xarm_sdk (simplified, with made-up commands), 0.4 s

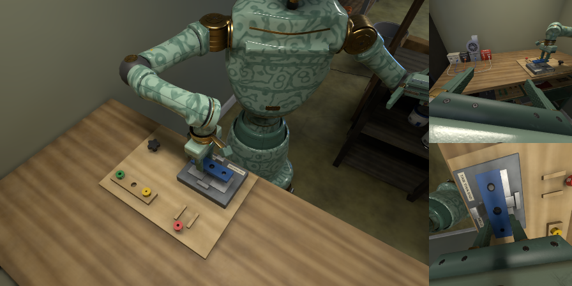R 509 -260 90, 0 -1 -100, 85 -53 0, 38. L 449 291 258, 70 -69 -17, -71 -66 -25, 110. Base. Camera 971 -220 750, -63 -1 -78, -3 100 0
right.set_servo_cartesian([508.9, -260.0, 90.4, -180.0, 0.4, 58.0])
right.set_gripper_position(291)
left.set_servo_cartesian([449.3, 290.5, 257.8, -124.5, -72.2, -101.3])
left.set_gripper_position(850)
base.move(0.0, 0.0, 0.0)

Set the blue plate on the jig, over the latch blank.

right.set_servo_cartesian([507.5, -259.9, 88.9, -179.9, 0.4, 58.4])
right.set_gripper_position(216)
left.set_servo_cartesian([448.9, 291.1, 257.8, -124.3, -72.2, -101.5])
